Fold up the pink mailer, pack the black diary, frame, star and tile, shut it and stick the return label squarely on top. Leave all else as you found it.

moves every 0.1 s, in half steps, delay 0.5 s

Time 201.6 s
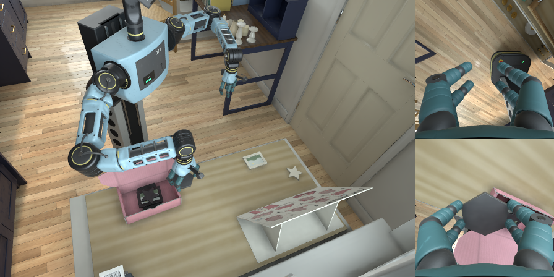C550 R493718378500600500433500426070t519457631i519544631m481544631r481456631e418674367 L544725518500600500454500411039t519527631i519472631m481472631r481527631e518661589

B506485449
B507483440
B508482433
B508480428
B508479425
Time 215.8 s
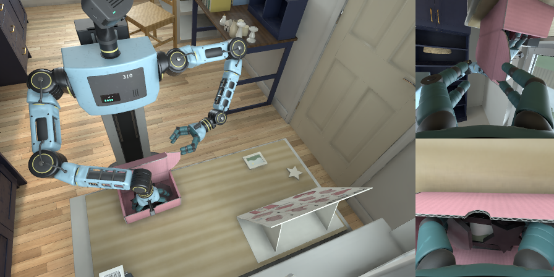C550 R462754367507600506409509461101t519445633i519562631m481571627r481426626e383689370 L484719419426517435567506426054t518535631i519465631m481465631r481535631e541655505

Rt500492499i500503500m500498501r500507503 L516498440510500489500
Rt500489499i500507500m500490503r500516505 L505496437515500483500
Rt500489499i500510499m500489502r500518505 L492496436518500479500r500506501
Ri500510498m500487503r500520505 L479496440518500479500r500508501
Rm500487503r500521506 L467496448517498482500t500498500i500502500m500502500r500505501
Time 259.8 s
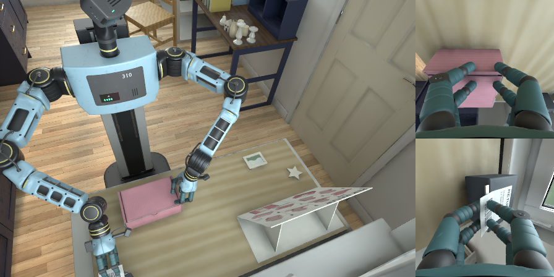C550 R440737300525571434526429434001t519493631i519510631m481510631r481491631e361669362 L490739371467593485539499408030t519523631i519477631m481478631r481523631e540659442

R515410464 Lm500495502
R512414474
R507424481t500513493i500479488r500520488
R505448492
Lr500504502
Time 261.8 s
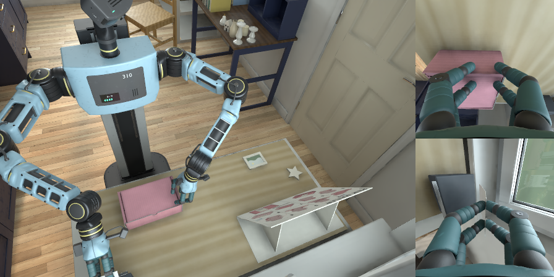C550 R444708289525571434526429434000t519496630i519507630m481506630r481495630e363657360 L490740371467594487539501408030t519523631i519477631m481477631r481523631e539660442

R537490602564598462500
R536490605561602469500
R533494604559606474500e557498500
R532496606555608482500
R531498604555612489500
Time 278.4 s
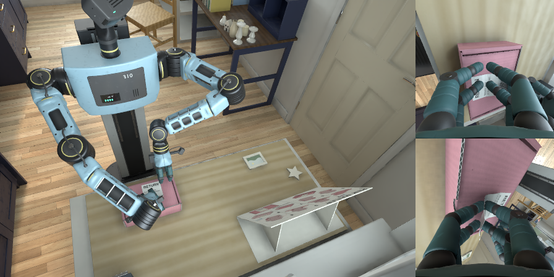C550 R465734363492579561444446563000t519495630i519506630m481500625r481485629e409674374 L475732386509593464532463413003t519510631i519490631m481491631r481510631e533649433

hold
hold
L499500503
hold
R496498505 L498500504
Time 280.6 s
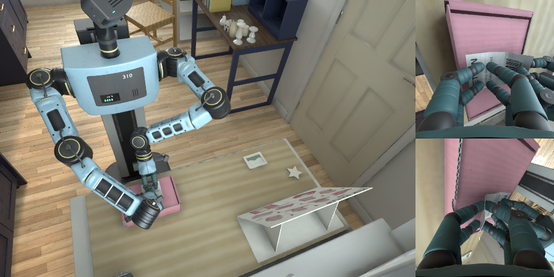C550 R464734364492579561444446563000t519495630i519506630m481500626r481485629e407674373 L461737379514591460530458414002t519510631i519492630m481492630r481510631e520655420

Li500494502
Rt500508497i500487494 Lm500494502
Rt500503499i500496498m500499500r500501500 Li500494502
Rt500499500i500501500m500501500r500499500 Li500493502
Rt500497500i500503500m500503500r500497500 Lm500493503
Rt500495500i500505500m500506500r500494500
Rm500505500r500495500 Li500493503
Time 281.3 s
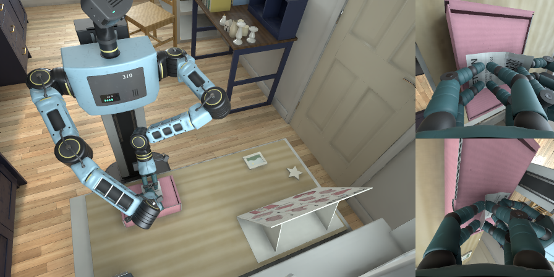C550 R464734363492579561444446563000t519495630i519506630m481500626r481485629e407674373 L461737379514591460530458414002t519510631i519492630m481492630r481510631e520655420

Rt500496500 Li500492503m500493503
Rr500496501 Lm500492503
hold
Rr500501500 Li500492503
R497498502r500505500 Lm500492503
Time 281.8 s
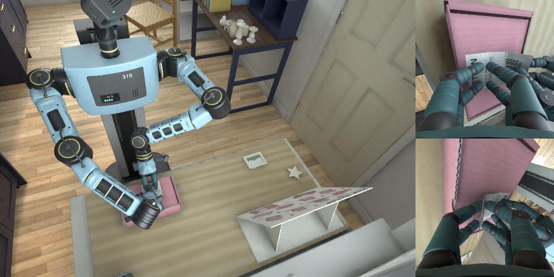C550 R464734363492579561444446563002t519491631i519510630m481503626r481482629e407674373 L461737379514591460530458415002t519510631i519491630m481491630r481510631e520655420

R499492498r500509500 Li500491503
R501486494497500499500r500508500 Lm500491503
R502478489488502500500r500507499
R503470482479504501500t500492500i500506500m500506502r500499500
R504466473469508500500t500490499i500507500m500510503r500495500 Li500491503m500491503
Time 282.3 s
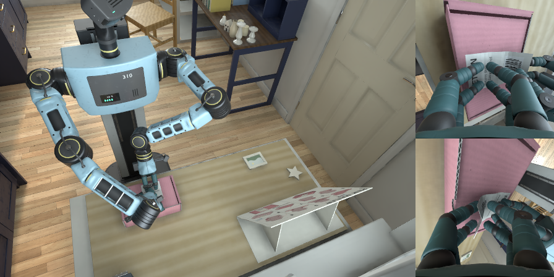C550 R464734364492579561444446563007t519488631i519512630m481505626r481479630e407674373 L461737379514591460530457415003t519510631i519491631m481491631r481510631e520655420

R505466471463512502500t501490499m500511504r500494501 Lm500490503
R508468469454516503500t501488499i500508500m500513503r500491501 Li500490503
R510474470451520505500t501489500i500507501m500511502r500492501 Li500489504
R511484476454522503500t500490500i500507501m500510501r500492501 Lm500491503
R509492480461520501500
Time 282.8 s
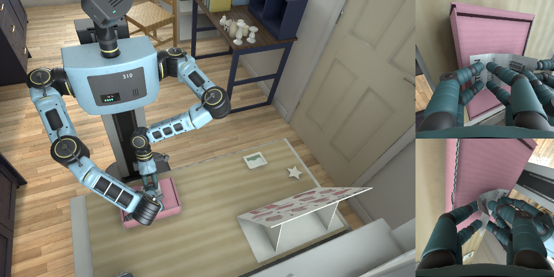C550 R465732362493582557444450566009t518487631i519513630m481506626r481487630e405672371 L461737379514590460530457415003t519510631i519491631m481491631r481510631e520655420

R504496488474512500500i500503500
Rt500500501
Rt500501501
Rt500503501
Rt500504501 Li500489503
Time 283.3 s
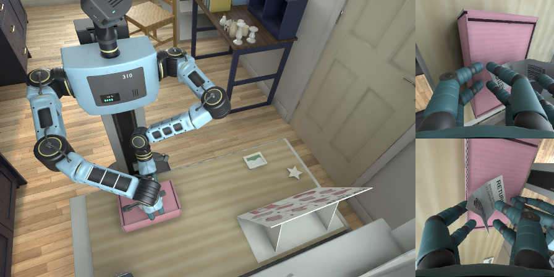C550 R467726355496596529455473585036t519471630i519523631m481522630r481477631e398666366 L461737379514590460530457415003t519510631i519490631m481490631r481510631e520655420

Rt500504500 Lm500490503
Rt500503500
Rt500503500
R501500502
R503500501
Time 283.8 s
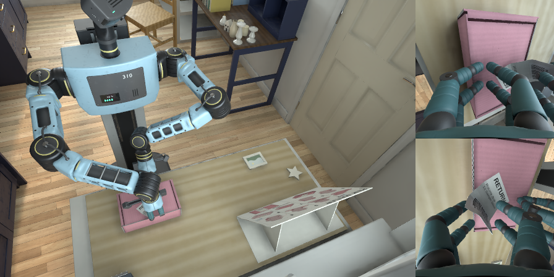C550 R468726353497598518459483590040t519470631i519526631m481526631r481474631e396664365 L461737379514590460530457415003t519510631i519490631m481490631r481510631e520655420

hold
Rt499501500
hold
hold
Rt500500499 Li500489504
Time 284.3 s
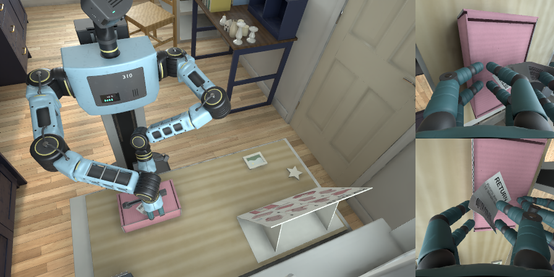C550 R468726353497598518459483590036t519474631i519526631m481526631r481474631e396665365 L461737379514590460530457415004t519510631i519490631m481490631r481510631e520655420

hold
Rt501501500i500489500m500490501r500511500
Rt500499500i500488500m500489500r500512500
Ri500494500m500495500r500506500
Rt500503499i500499498m500500498r500501498
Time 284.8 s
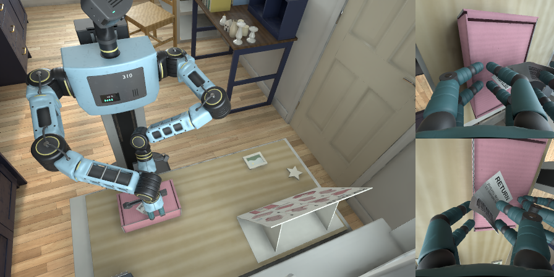C550 R468726353497598518459483590035t518475631i519526631m481526631r481474631e397665365 L461737379514590460530457415004t519510631i519490631m481490631r481510631e520655420

Lm500490504
Rt500507499i500498498m500497498r500503498
Rm500497499 Li500488503
R498500501m500497500 Lm500489503
Ri500498500m500498500
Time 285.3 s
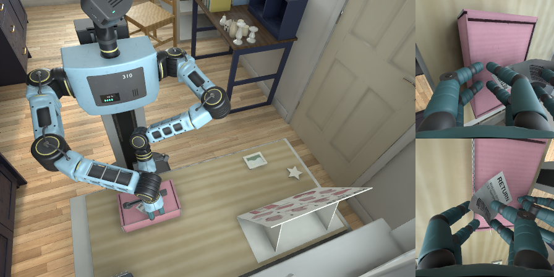C550 R468726353497598518459483590026t518475631i519517631m481518631r481483631e397665365 L461737379514590460530457415003t519510631i519490631m481490631r481510631e520655420

Rt500501500i500498500
Rt500501500m500498500r500501500
hold
Rt500501500i500499500r500502500
Rt500502500i500499500m500499500
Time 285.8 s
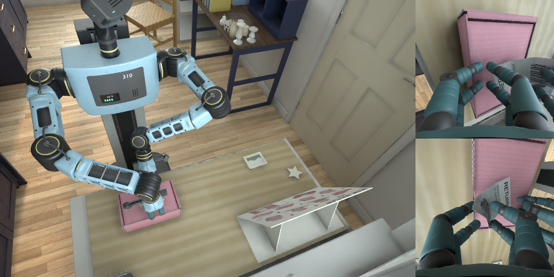C550 R468726353497598518459483590018t518482630i519516629m481517629r481485629e397665365 L461737379514590460530457415004t519510631i519490631m481490631r481510631e520655420

Rm500499500
Ri500498500r500501500
Rt500501500m500498500r500501500
hold
R498498501500502500500t500501500i500499500r500501500 L499506503
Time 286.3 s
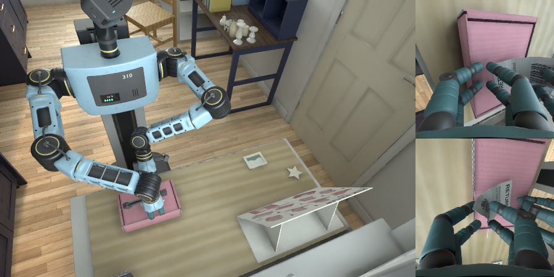C550 R468726353497598518459483590015t518483630i519514629m481515629r481486629e397665365 L461737379514590460530457415004t519510631i519490631m481490631r481510631e520655420

R498488504503504498500t500501500i500499500m500499500r500502500 L505490508
R494476506507504496500m500499500 L512470516t500505500i500484503m500485502r500504500
R492460517514508496500t500501500i500499500 L531468537499498498500t500517500i500472500m500472500r500516500
R490448530519512497500t500501500i500499500m500499500 L553478557496498498500t500528500i500470497m500471497r500527500e548478543
R487446544526516496500t500502500i500498500m500498500r500501500 L570492565493498497500i500484498m500483498e560484557
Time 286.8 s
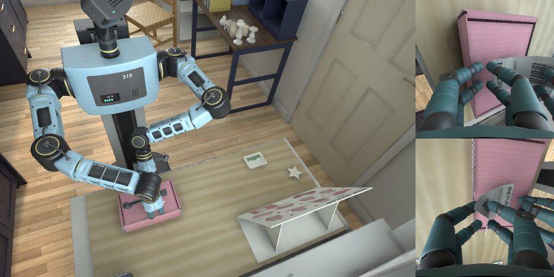C550 R468726353497598518459483590011t518485630i519512629m481513629r481488629e397665365 L461737379514590460530457415004t519510631i519490631m481490631r481510631e520655420

R485454555528518496500i500497499m500497499r500503499 L580500563493498497500i500495498m500494498e565486568
R483470558529516498500t500503500i500496499m500496499r500504499 L572500549i500503499m500502499
R482486557529514501500t500502499 L556500536496498498500
R483502544t500503499i500497499m500497499r500503499 L532500520
R488514529t500502500i500499500m500499500r500501500 Lr500501500
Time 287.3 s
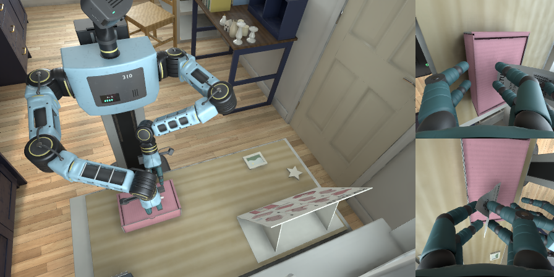C550 R467720355500597525463477590009t518486630i519511629m481512629r481489629e394663364 L466733384514590459530457415042t519524632i519466633m481467633r481522632e525652424

R494524513504502500500t500499501i500501501m500501501r500499501
R498530501i500502501m500502501r500498501
R504538488i500501501m500502501r500498501
R507542477i500502501m500502501r500498501
R509546473503500501500m500502501r500498501 L490502495
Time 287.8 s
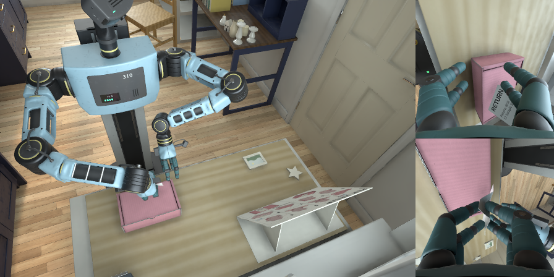C550 R464715368505590542473460588002t518489629i519508628m481508628r481493628e387665362 L480733394516588456530453417061t519538631i519462631m481462631r481537631e536650437

R510546470503500501500t500499501i500502501m500502501r500498501 L476506489
R509544473504500502500r500498501 L459510481
R507542477504500502500 L449514476
R505538482504500502500t500497500i500504501m500504501r500495501 L441516471e450518444
R503532486503500501500 L438518470e446518444
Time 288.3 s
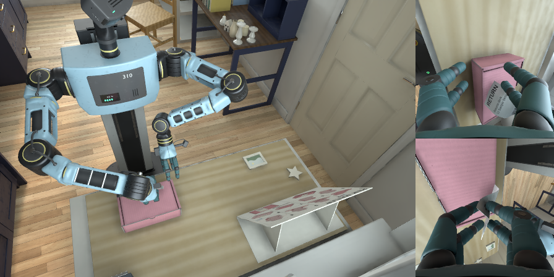C550 R465722366505590544474459587005t518488630i519510630m481510630r481491629e388668363 L480733394516588456530453417060t519538631i519462631m481462631r481538631e537650437

R500520493 L437518469
R499510498500500500500t501498500 L440518469
L451516475
L463512483
Rt500500501 L479506490
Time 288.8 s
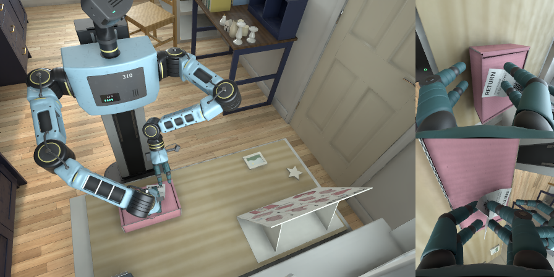C550 R467731361504588548474455585009t518487631i519512630m481512630r481489630e396672366 L472735389517588456530453417060t519538631i519462631m481462631r481538631e530653428

L491502496
Rt500501500
hold
Rt500501500
Rt499501500
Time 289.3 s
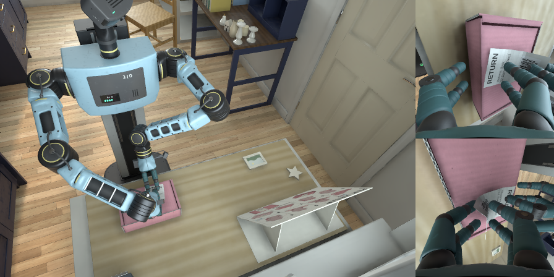C550 R467733359504587548474454585015t519483631i519514631m481515631r481485631e398673368 L460739383517588456530453417060t519538631i519462631m481462631r481538631e519658419

hold
R501496502500496500500
R503494501500490500500t500501500
R506494501500484500500
R507498500500482500500
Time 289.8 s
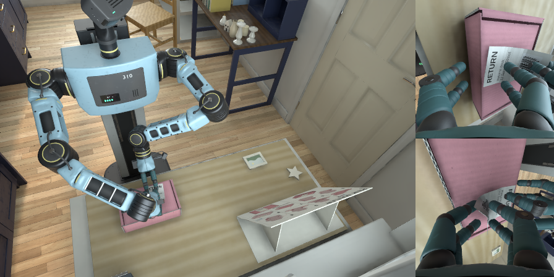C550 R467733359504588548474454585014t519484631i519514631m481515631r481485631e398673368 L460739382516588456530453417060t519538631i519462631m481462631r481538631e518658419

R506500498500484500500
R504500500499488498500
R503500501499492498500
Rt500499499
hold
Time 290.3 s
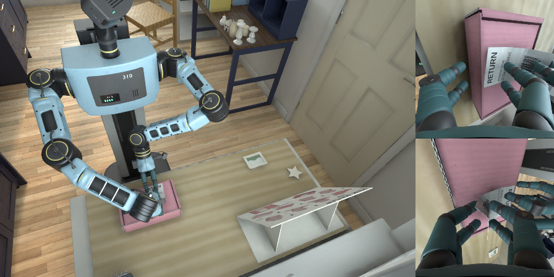C550 R468733359500587549469454583013t518486631i519514631m481515631r481485631e400672369 L460739382516588456530453417060t519538631i519462631m481462631r481538631e518658419

hold
hold
hold
Rt501500501 L503508508
L506516513
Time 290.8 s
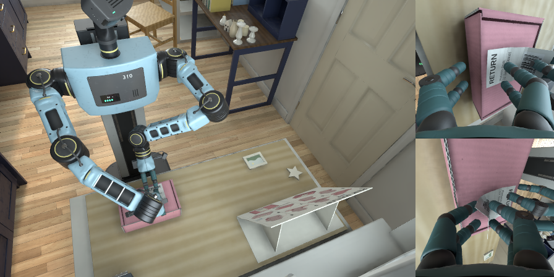C550 R469733359497587549463454581013t518485631i519514631m481515631r481485631e405672371 L460739382516588456530453417060t519538631i519462631m481462631r481538631e518658419

L506520510
L504522507
L502522503
Rt499500500 L499520503
L499516503t500499500
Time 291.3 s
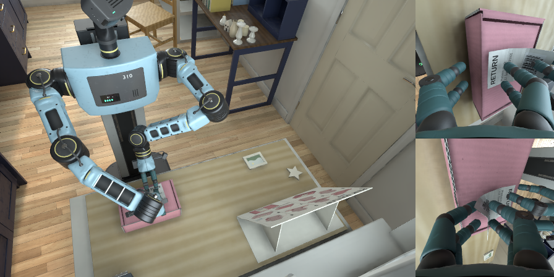C550 R469733359497587548463454581013t519485631i519514631m481515631r481485631e406672371 L460740383516588456530453417060t519538631i519462631m481462631r481538631e519658419

R498500501498500501500t499494500i500506500m500506500r500494500 Li500502500m500502500
R501502497494500499500t500492500i500507500 Lt500494500i500507500m500507500r500491500
R501502494489500498500i500506500 Lt500492500i500510500m500510500r500488500
R501500487481498496500t500492500i500505500m500505500r500495500
R503500482474498493500t500492500m500503500r500497500 L500510500r500489500
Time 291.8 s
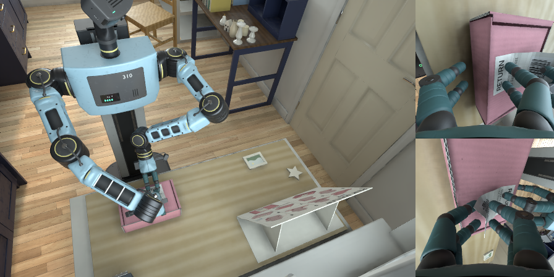C550 R469733359497587548463454581013t519485631i519514631m481515631r481485631e406671371 L461744384516588455530452418062t519540631i519462631m481462631r481540631e519661419

R504500476467498493500
R505500471461498491500t501491500
R507498470460498492500t501494500 Lt500494500i500498500m500498500r500491500
R508498476461498494500t500502500 Lt500495500i500496500m500496500r500493500
R508498486472500497500t500504500 Lt500496500i500495500m500495500r500494500
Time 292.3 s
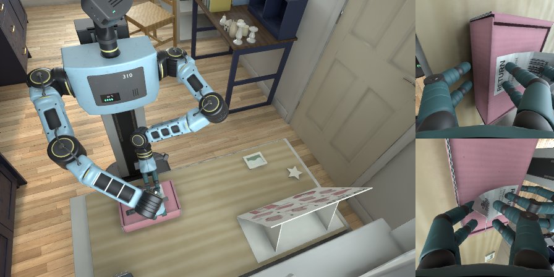C550 R469734359498590544462459583024t518481631i519521631m481521631r481479631e404671370 L461744384517587454530451418055t519540631i519469631m481469631r481540631e519661419

R505498492485500498500t500504500 Lt500496500i500495500m500495500r500495500
Lt500496500i500496500m500496500r500495500
Lt500496500
R498500501 Lt500493500i500502500m500502500r500491500
Lt500491500i500506500m500506500r500487500
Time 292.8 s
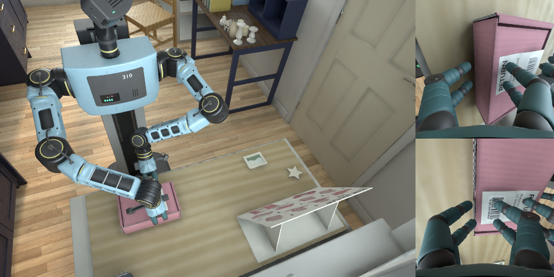C550 R471734352503599516459487590033t519474631i519523631m481523631r481477631e398669366 L461744383517587454530451418056t519541631i519470631m481470631r481541631e519661419

R495502508498502501500
R492504521497504502500
R489508538493508504500 Lm500501500r500489500
R484512550491510508500 Lt500494500i500498500m500498500r500491500
R485516547491510508500 Lt500495500i500496500m500496500r500493500
R490522533493508507500 Lt500496500i500495500m500495500r500494500
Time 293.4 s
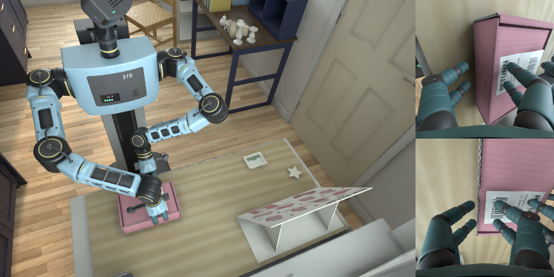C550 R472734351504599512459491591030t519477631i519523631m481523631r481477631e397668366 L461744384517587454530451418060t519542631i519466631m481466631r481542630e519661419

R495522518495506503500t500501500 Li500495500r500495500
R498524511t500503500i500499500m500498500r500502500 Lt500496500m500496500
R499520506t500508498i500495499m500493498r500508498 Li500497500r500496501
R500518500501500502500t500512497i500490498m500489497r500513497 Li500499500m500499500r500495501
R501518494t500514497i500488497m500487496r500515496 Lt500493501i500503500m500503500r500491501
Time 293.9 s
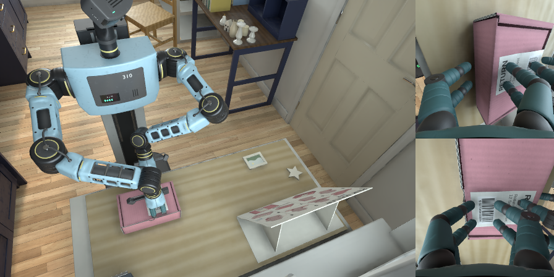C550 R470736358501600507463494593030t519477631i519523631m481523631r481477631e394668365 L461744383517587454530451418055t519541631i519470631m481470631r481541631e519661419

R503516493 Lt500491501i500507500m500507500r500487500
R501508494t500510498i500495498m500496498r500505498 L501500502
R499494498t500501501i500511503m500512503r500489503 L502488503506502501500t500492500e504486502
R499474498m500513504 L504470510e510472505
R501450494t500498502 L505448518503502501500t500492499i500502499m500502499r500490499
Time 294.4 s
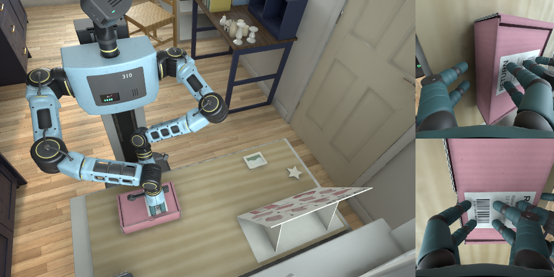C550 R469738360500600503466498594031t519472631i519519630m481518630r481480630e395668365 L460744384517587454530451418062t519543630i519465631m481465631r481543630e519661419

R501446494 L506446520t500499500i500496500m500496500r500498500
R501464497 L502464515t500504500i500490500m500490500r500507500
L502484506r500508501
R499496498i500501500r500499500
hold
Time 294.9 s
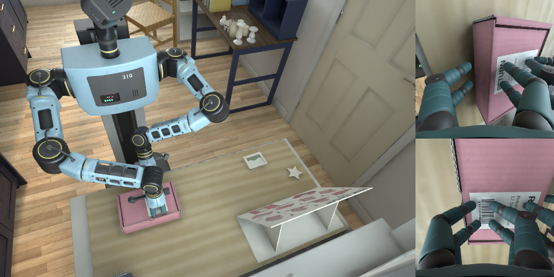C550 R470738358499600503466497594023t519478630i519517630m481517629r481483630e396668365 L461742384516588455530452417048t519536631i519471631m481471631r481534631e519659419

hold
hold
hold
hold
hold
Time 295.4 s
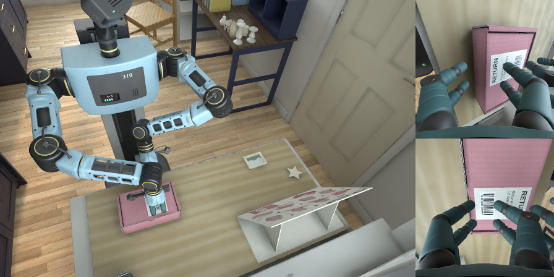C550 R470731357499600504466496594029t519477631i519522631m481523631r481478631e395665365 L462735386516588455529453417057t519537631i519464631m481464631r481536631e522655421

hold
L498504501
R499498503 L496524493
R499498503498500501500 L493542485
R499498503 L497516495
L501478509
L502464515
hold
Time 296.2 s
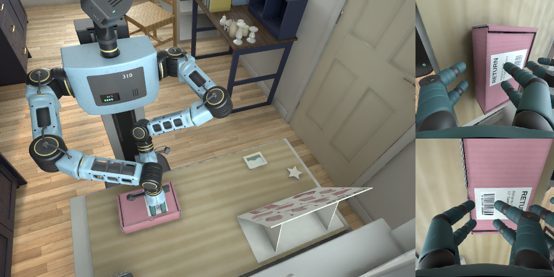C550 R470731357499600504466496594030t519477631i519523631m481523631r481477631e395665365 L462735386516588455529453417060t519538631i519462631m481462631r481538631e522655421

hold
hold
hold
hold
R475492494499484498500t500489500i500511500m500512500r500488500 L509478506506516498500
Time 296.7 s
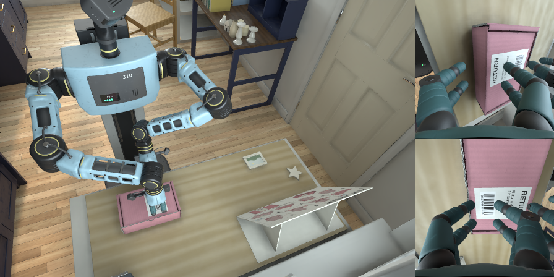C550 R470731357498600503466496594030t519477631i519523631m481523631r481477631e396664365 L462736386516588455529453417060t519538631i519462631m481462631r481538631e521656421

R446486487499468498500t500485500i500515500m500515500r500485500 L526458514511534495500
R410486474499448498500m500514500 L562454527519554493500e571430574
R383492468500434500500 L592466541524568489500e591428610
R365496463500426500500 L615478550526576488500e596442640
R359498461500424500500 L623484555527578487500e593480661
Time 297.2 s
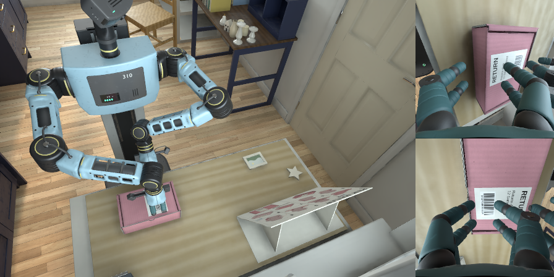C550 R470731357498600503466496594030t519477631i519523631m481523631r481477631e396664365 L462735386516588455529453417060t519538631i519462631m481462631r481538631e522656421

R358498463500424500500 L624488556527580487500e576514668
R355498466500422500500 L624490556529580489500e559536667
R354496479500422500500 L624492556529580489500e535544648
R354494494500422500500 L625492558529580489500e518540629
R355492514500424500500 L625492558527582487500e504526599
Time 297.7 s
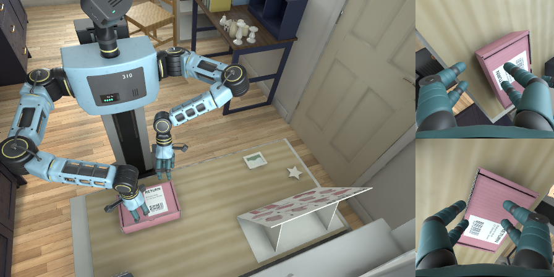C550 R449729350499600502430498571059t519462631i519537631m481537631r481463631e377662360 L478728394504594465486466407060t519538631i519462631m481462631r481538631e536644438

R357488532501424502500 L621492556527578487500
R358484545501422502500 L602492549524566489500
R364484551501424502500 L577496539520550490500
R387486546500436500500 L546498523513530494500
R417490536501452502500 L522500512507514496500
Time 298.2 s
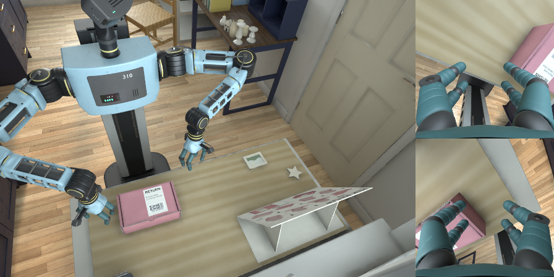C550 R418728345500600500402500521059t519462631i519538631m481538631r481462631e348660364 L505726406496599485432486428060t519538631i519462631m481462631r481538631e548649473

R452494521501472502500
R478498510
hold
hold
hold
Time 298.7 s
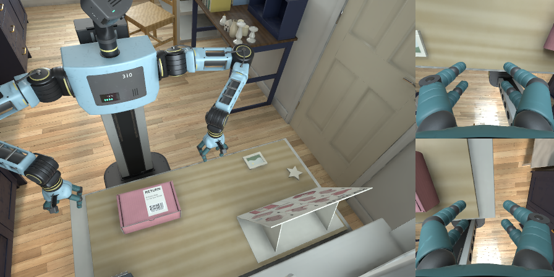C550 R390725353501600499405500468059t519462631i519538631m481538631r481462631e321657381 L523725415499600499409499459060t519538631i519462631m481462631r481538631e547652486

L498498501
hold
hold
hold
hold
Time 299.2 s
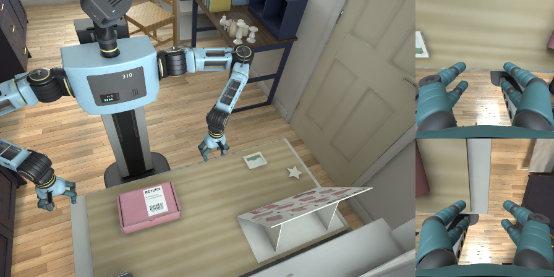C550 R386725355500600500408500460059t519462631i519538631m481538631r481462631e317656386 L523725415500600500408500460060t519538631i519462631m481462631r481538631e547652485

hold
hold
hold
hold
hold
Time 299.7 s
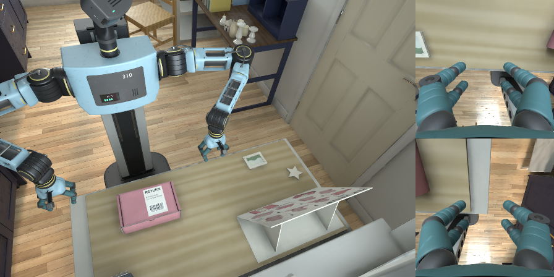C550 R386725355500600500408500460059t519462631i519538631m481538631r481462631e317656386 L523725415500600500408500460060t519538631i519462631m481462631r481538631e548652485

done
